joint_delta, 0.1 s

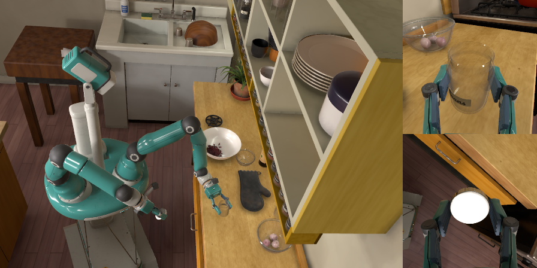R joints -37 33 98 18 32 -89, 457 163 186, 15 61 -78, 91 22 35, 54. L joints 54 28 125 128 65 -4, 492 496 80, 98 9 -17, 8 -99 -8, 53. Torso joints 533. Camera 1314 -213 1585, -61 39 -69, 45 89 10

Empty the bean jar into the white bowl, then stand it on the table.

R500500500500501500491 L486541482522500516491
